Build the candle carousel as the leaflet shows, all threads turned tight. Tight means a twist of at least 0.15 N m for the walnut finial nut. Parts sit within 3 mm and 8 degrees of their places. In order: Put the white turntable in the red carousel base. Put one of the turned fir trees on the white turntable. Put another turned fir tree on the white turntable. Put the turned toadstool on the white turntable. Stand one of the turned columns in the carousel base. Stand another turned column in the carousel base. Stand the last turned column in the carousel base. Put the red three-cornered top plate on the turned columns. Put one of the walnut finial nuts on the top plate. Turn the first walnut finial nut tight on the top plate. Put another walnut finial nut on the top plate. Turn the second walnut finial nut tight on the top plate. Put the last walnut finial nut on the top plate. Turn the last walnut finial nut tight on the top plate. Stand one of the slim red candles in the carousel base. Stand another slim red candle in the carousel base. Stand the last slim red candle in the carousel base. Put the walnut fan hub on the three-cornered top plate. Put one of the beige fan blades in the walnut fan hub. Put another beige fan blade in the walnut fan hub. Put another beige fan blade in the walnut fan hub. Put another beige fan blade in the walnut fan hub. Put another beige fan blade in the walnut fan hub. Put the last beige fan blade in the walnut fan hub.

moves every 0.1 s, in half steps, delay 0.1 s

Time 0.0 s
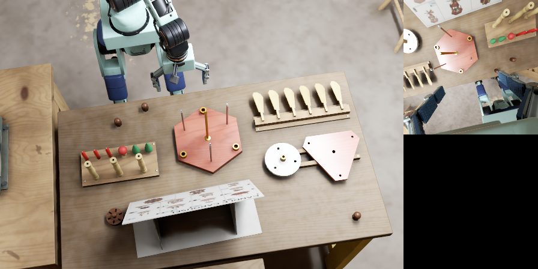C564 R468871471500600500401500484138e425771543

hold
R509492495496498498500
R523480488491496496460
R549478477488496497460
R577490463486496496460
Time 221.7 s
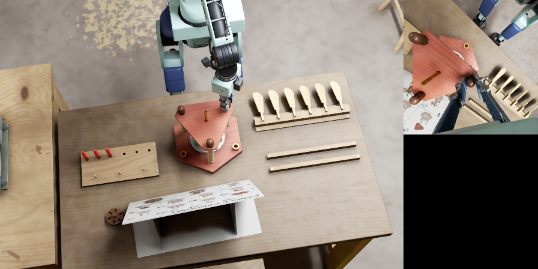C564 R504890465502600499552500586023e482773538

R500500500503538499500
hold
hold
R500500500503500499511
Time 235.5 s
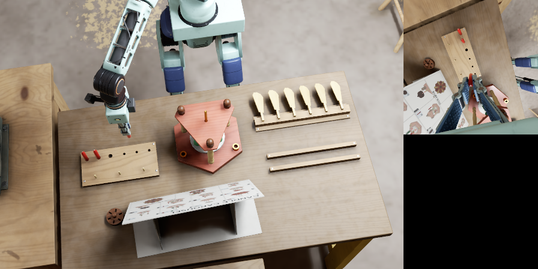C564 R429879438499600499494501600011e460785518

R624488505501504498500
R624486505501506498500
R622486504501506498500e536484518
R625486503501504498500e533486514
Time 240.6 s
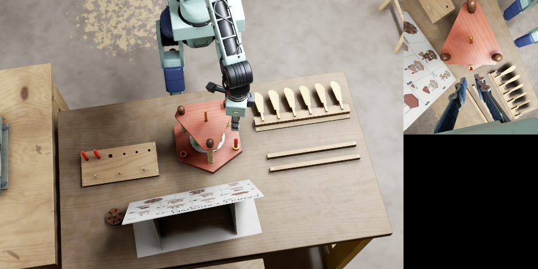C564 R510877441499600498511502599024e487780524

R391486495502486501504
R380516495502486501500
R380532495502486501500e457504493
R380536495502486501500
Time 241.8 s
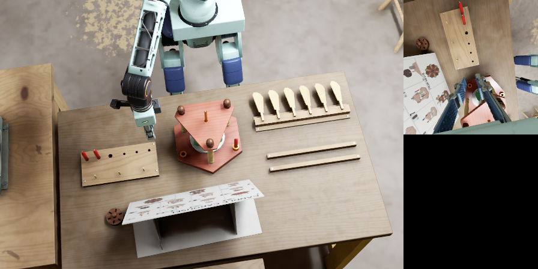C564 R434886438499600500479500598028e459787516

R380534495499486502500
R381532493497484501500e432544480
R385534494497486501500
R385538494499488502500
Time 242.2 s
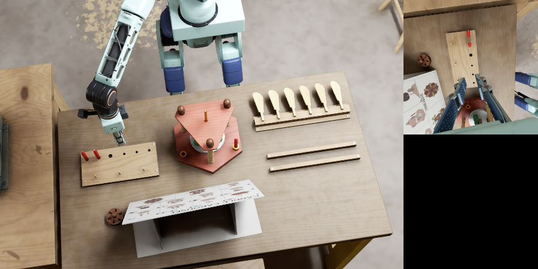C564 R408894436499600500467500595028e445797510

R406546495500488500500
R431554494499490502500
R460550496
R484542497
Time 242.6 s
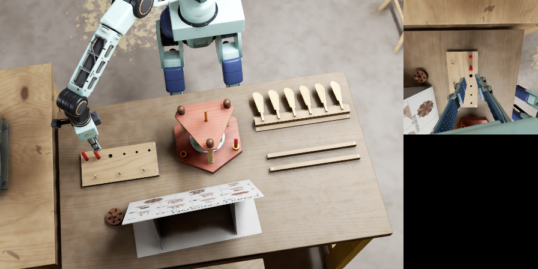C564 R389904435500600500460500592028e435809506

R496528500
hold
hold
hold
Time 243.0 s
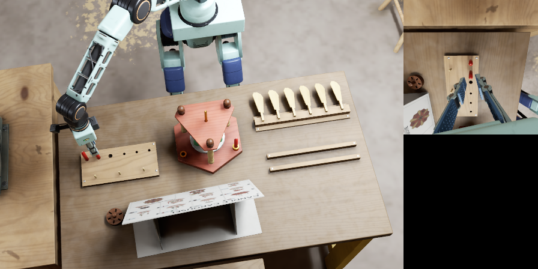C564 R388909435499600500460500592028e435810505

hold
hold
R500516500
R500534500
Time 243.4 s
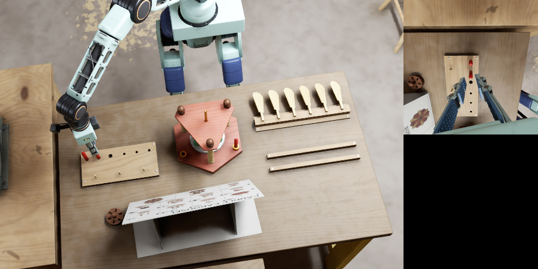C564 R388910435498600500460500592028e435810505

R500544500
R498542499
R500534500
R500526500
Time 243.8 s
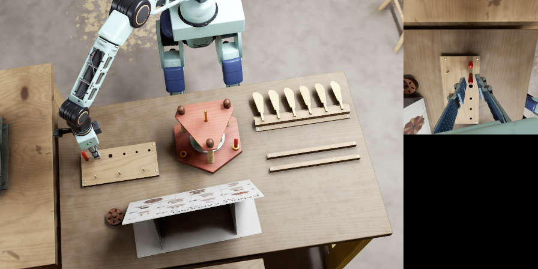C564 R388918435499600500460500592028e434813504

R500512500
R500504500
hold
R500500500500500500471
hold
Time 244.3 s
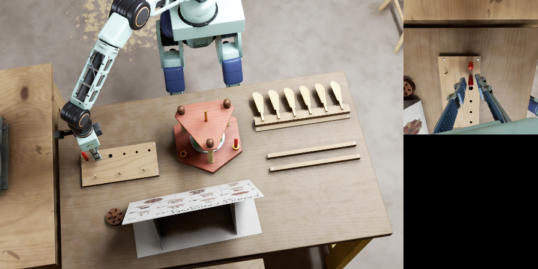C564 R388921435499600500460500592028e433814503

hold
hold
hold
hold
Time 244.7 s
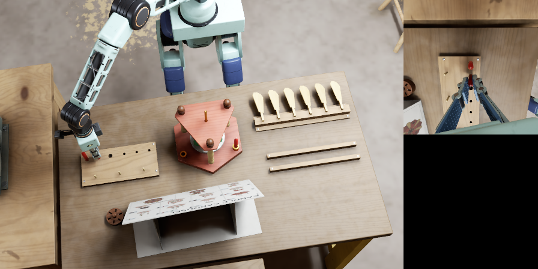C564 R388921435499600500460500592011e433814503

hold
hold
R500478500500498500500
R502452501500496500500
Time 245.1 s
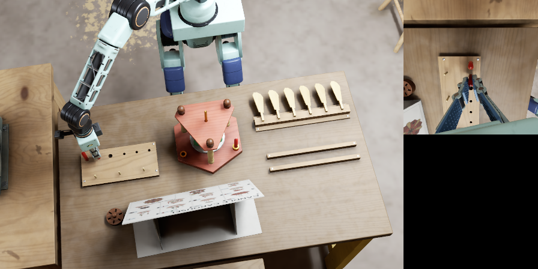C564 R388919435499600500460500592011e434813503

R502424501500490500500
R505406504501484498500
R520396515501476498500
R541400531500470500500
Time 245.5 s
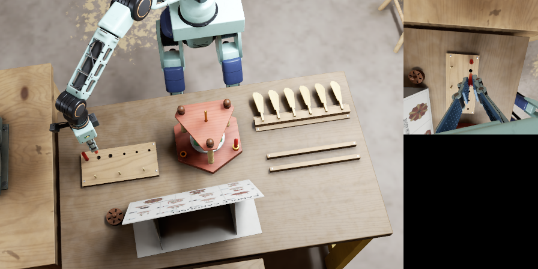C564 R389903436499600499452500588011e435808506

R568430551502470501500
R585458567503472499500e545420567
R595480573503474499500e548426571
R596490576503476499500
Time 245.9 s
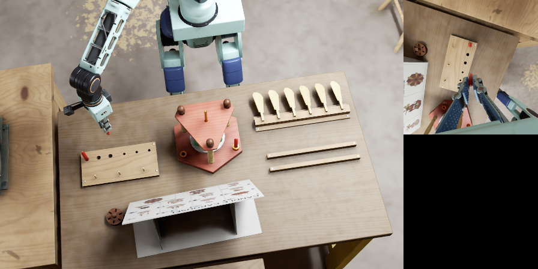C564 R407889450498600499432500573011e447786523

R600496571503476499500
R604498566503476497500
R608496559503476497500
R613496552501476498500
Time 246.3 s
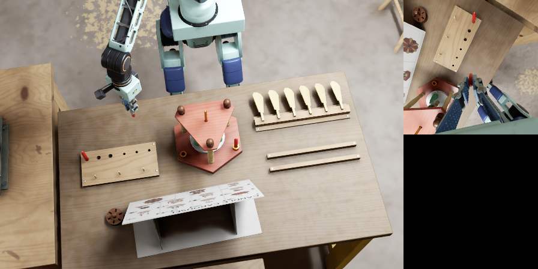C564 R426888463499600499421499562011e457778534

R616496545501476498500
R619494538503476499500
R617494530503476499500
R618498524503476499500
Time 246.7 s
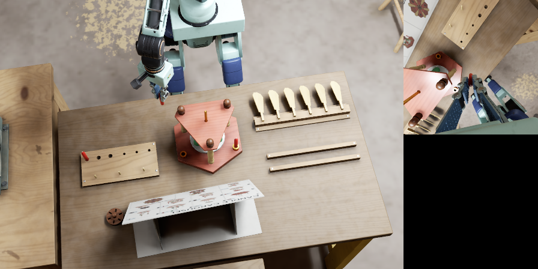C564 R451886472499600499411499546011e469772546

R617506522501476498500
R613520520502474496500
R591550517502472496500
R561576511501472498500
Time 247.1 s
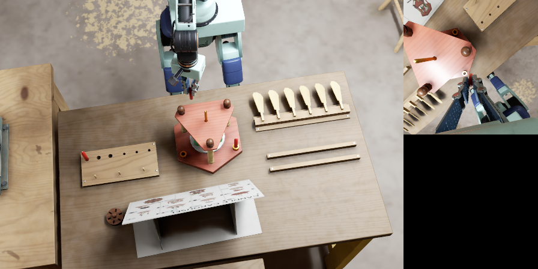C564 R478892478499600500403499526011e476770550

R532582503501476498500
R513576499499482497500
R503556499498490499500
R500536500498494499500e485510474
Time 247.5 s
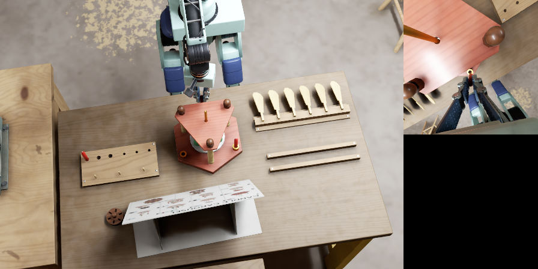C564 R482907478500600500401500512011e473773538

R502518501
hold
R500500500
hold
hold
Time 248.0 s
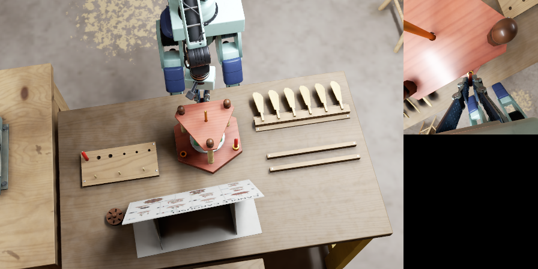C564 R482910478500600500401500511011e472774537

hold
R502504496
R502508494
R502510496
R500508500
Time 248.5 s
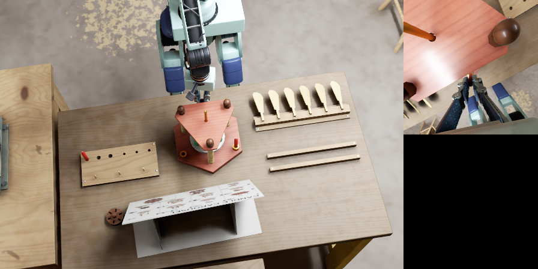C564 R482911478500600500401500511011e471774535

R499508502
R500510500
R501510498
R500508500
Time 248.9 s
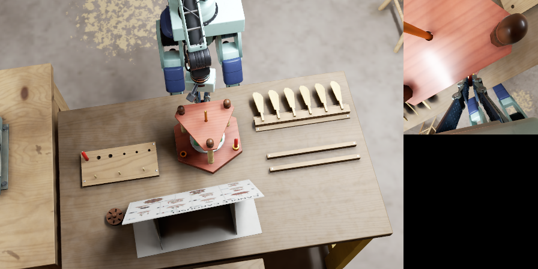C564 R482913478500600500401500511011e471775533

R500508500
R500510500
R500510500
R500508500
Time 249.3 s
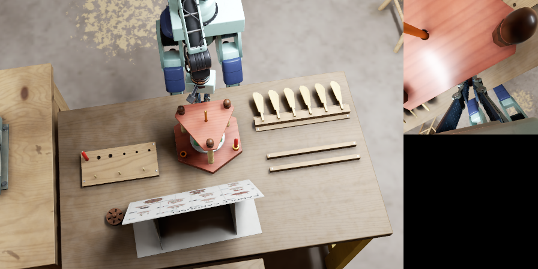C564 R482915478500600500401500511011e471776532

hold
R500500500
hold
hold
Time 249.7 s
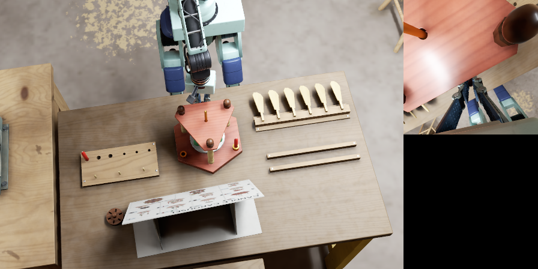C564 R482915478500600500401500511011e471776532

hold
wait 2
R500500500500500500512
hold
hold
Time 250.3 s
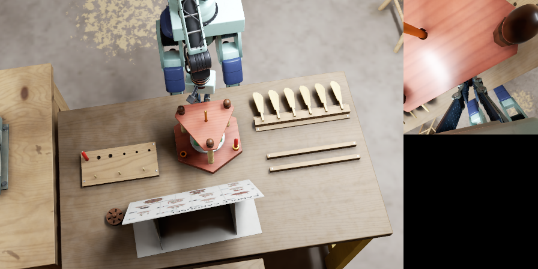C564 R482915478500600500401500511020e471776532

hold
R500488500500498500500
R500466500500496500500
R492442499500490500500
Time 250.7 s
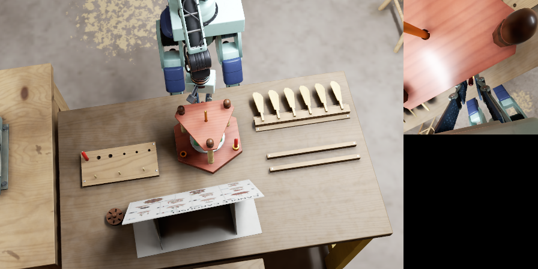C564 R482914478500600500401500510023e471776532

R477420497500480500500
R449420491500472500500
R417442486502468501500
R395474481502468501506
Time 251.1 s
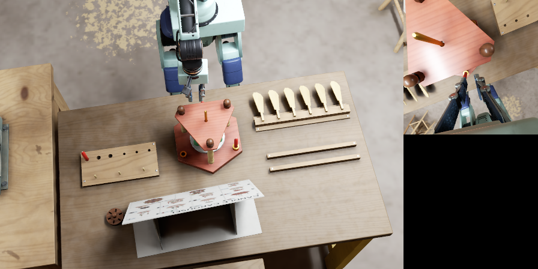C564 R472896476500600499400500491023e472771546

R383496478500472500500
R379506479500474500500
R379510477501474503500
R382510471501474503500
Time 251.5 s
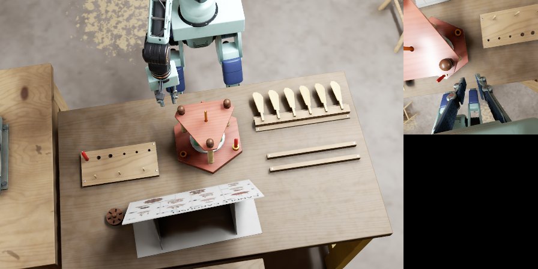C564 R446897471500600500405500470029e463774540

R386510467499474502500
R382510461499472502500e429534468
R388510452499474502500
R389510444499474502500
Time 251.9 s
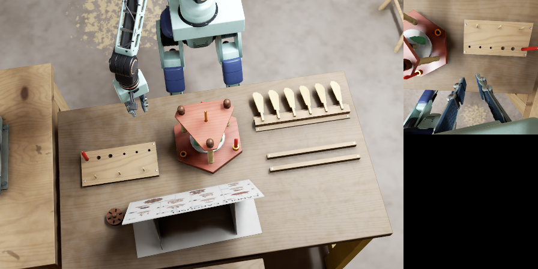C564 R421899462500600500412500452029e448782532

R395510440499474502500
R397508435499474502500
R401508432497474501500
R402510430497474503500
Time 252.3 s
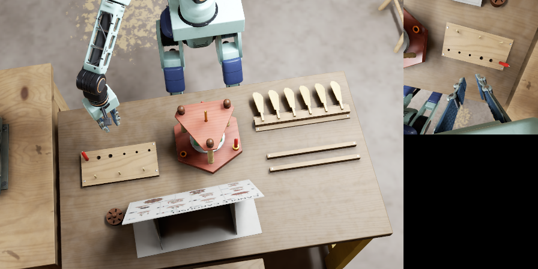C564 R399901449500600500424501435029e433795522

R405512431498478504500
R417516439498480504500
R434524450497480501500
R456528466497484501500
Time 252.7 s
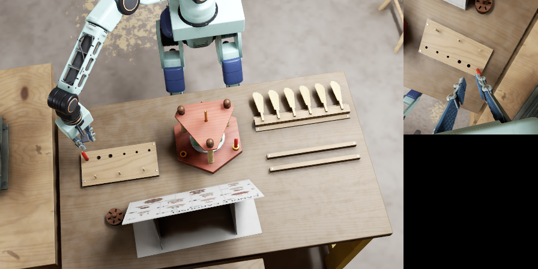C564 R382904437500600500434500425029e426810513

R476530481498486504500
R493522491498490504500
hold
hold
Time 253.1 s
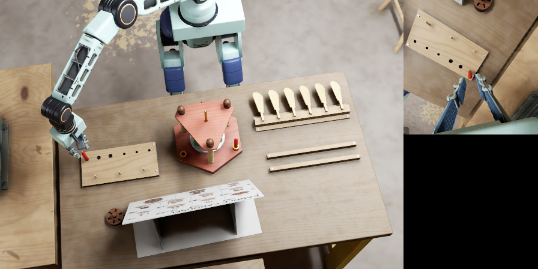C564 R378909434499600500441499419029e423820508

hold
hold
R500500500
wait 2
R501516503
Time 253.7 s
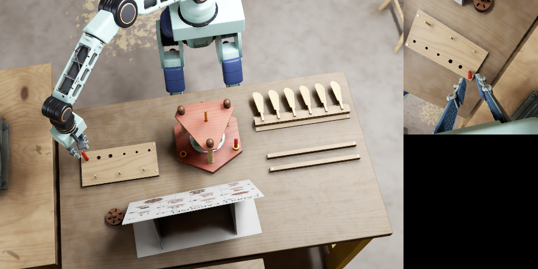C564 R378909434499600499441499419029e423820508

R501534503
R501544503
R500544500
R500536500
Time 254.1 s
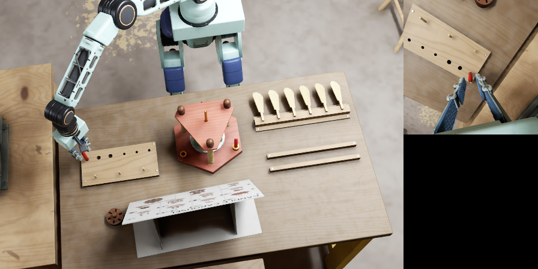C564 R378917434499600499441499419029e422822508

R500526500
R500512500
hold
hold
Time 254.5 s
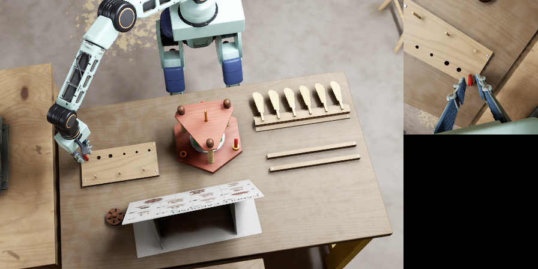C564 R378921434499600499441499419029e421824507

R500500500500500500471
hold
hold
hold
hold
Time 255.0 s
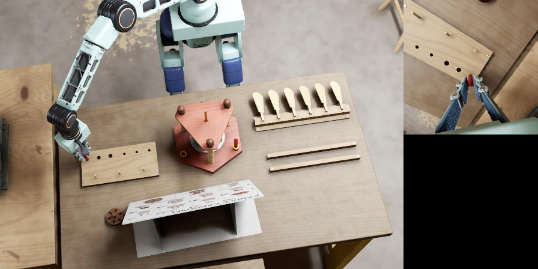C564 R378921434499600499441499419012e421824507

hold
hold
hold
R500478500500498500500
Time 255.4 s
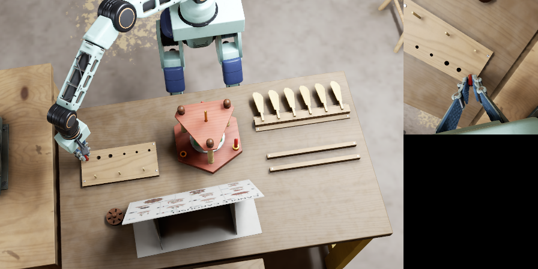C564 R378921434499600499441499419011e421824507

R506456501500490500500
R539446501500470500500
R577454502503452499500
R608464501502452501500e531432524
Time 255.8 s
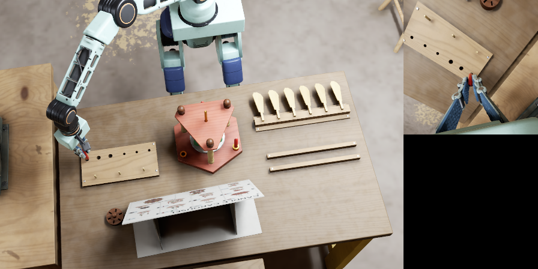C564 R383912434499600499454499411011e425814510

R621476502501460498500
R626484501501468498500
R624488501501472498500
R626490499503472499500
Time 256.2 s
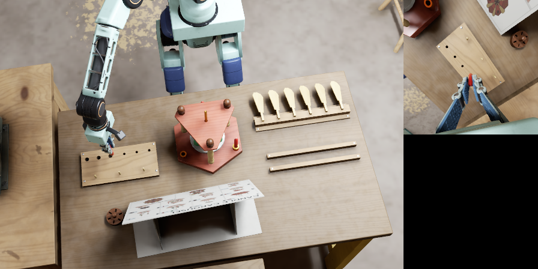C564 R410907435499600499481499402011e433802514

R626492501503472499500
R624494501501474498500
R624496501501474498500
R622498500501470498500
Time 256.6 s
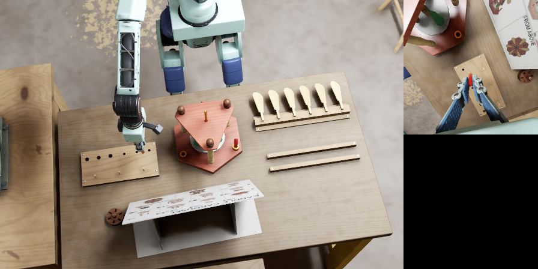C564 R437906435499600499502500400011e443795514

R617500500501468498500
R598506500501464498500
R579512499501462498500
R546520498501468498500
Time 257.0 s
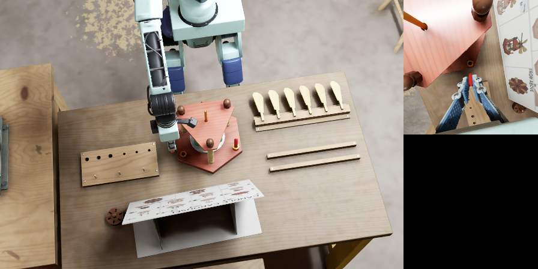C564 R460906435499600500527500404011e450794511

R520522498501478498500
R504514500
R500504500498496499500
hold
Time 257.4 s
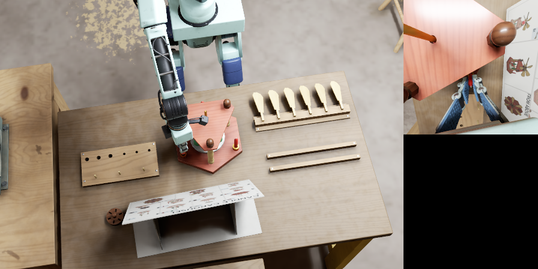C564 R465910435500600500540500408011e449795510

R499498502500500500500
R500500500
hold
hold
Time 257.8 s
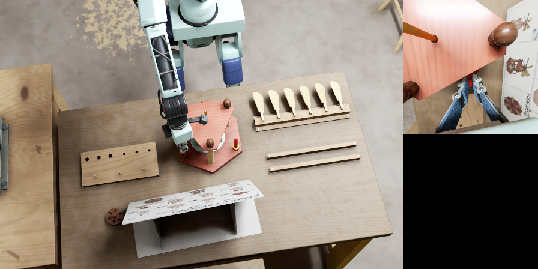C564 R465910435500600500540500408011e449795510

hold
R500502500
R499506502498500499500
R499510502496500500500
R498510499
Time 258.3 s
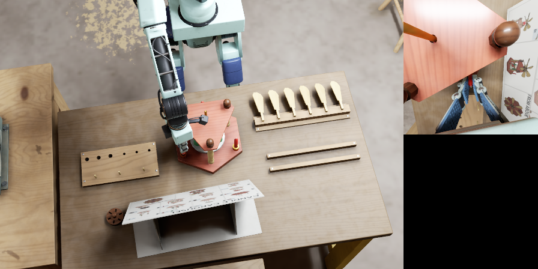C564 R465911435500600498540498408011e449795510

R500510500
R500510500
R500510500
R500510500
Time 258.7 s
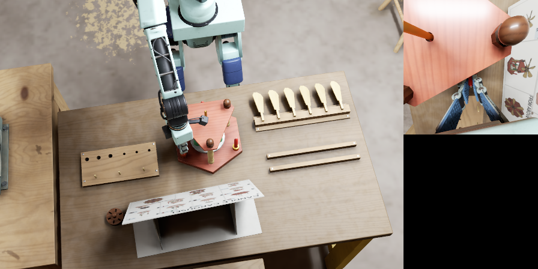C564 R465913435500600498540498408011e449795510

R500510500
R500510500
R500510500
R501510498
